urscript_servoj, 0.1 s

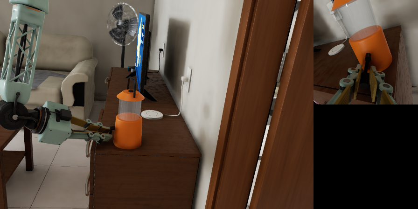R joints -67 78 121 33 -83 42, 513 656 41, 80 48 -37, 27 -83 -49, 21. Torso joints 167. Camera 575 -318 505, 12 94 -32, 99 -10 10
servoj([-1.1615, 1.3584, 2.1032, 0.5748, -1.4536, 0.7374])
rq_move(224)
set_torso([0.167])

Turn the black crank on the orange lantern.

servoj([-1.2081, 1.3192, 2.0630, 0.7653, -1.2897, 0.3788])
rq_move(231)
